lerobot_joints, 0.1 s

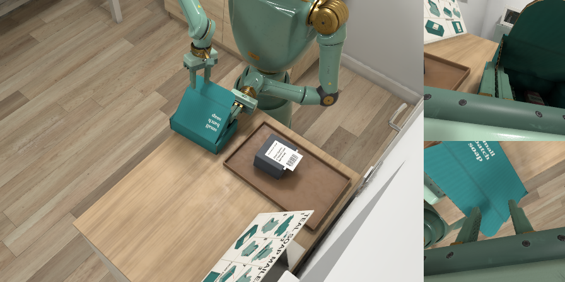R joints 132 8 -121 93 -83 66 -19, 515 6 1021, 20 12 -97, 94 -30 15, 46. L joints 18 25 -54 117 -42 -81 105, 501 139 905, 99 15 1, 15 -99 6, 2. Torso joints 288. Base. Camera 1219 616 2061, -43 -34 -84, -64 77 2
{"right_j1.pos": 132.4, "right_j2.pos": 8.1, "right_j3.pos": -121.4, "right_j4.pos": 92.7, "right_j5.pos": -82.8, "right_j6.pos": 65.7, "right_j7.pos": -18.7, "right_grip.pos": 42, "left_j1.pos": 17.9, "left_j2.pos": 24.7, "left_j3.pos": -54.4, "left_j4.pos": 116.7, "left_j5.pos": -41.7, "left_j6.pos": -80.9, "left_j7.pos": 105.5, "left_grip.pos": 2, "t1.pos": 287.6, "forward.pos": 0.0, "left.pos": 0.0, "turn_left.pos": 0.0}

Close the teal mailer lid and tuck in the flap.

{"right_j1.pos": 128.5, "right_j2.pos": -2.9, "right_j3.pos": -119.9, "right_j4.pos": 76.8, "right_j5.pos": -78.0, "right_j6.pos": 78.3, "right_j7.pos": -44.3, "right_grip.pos": 42, "left_j1.pos": 18.0, "left_j2.pos": 24.7, "left_j3.pos": -54.4, "left_j4.pos": 116.6, "left_j5.pos": -41.6, "left_j6.pos": -80.8, "left_j7.pos": 105.5, "left_grip.pos": 0, "t1.pos": 287.6, "forward.pos": 0.0, "left.pos": -0.1, "turn_left.pos": 0.0}
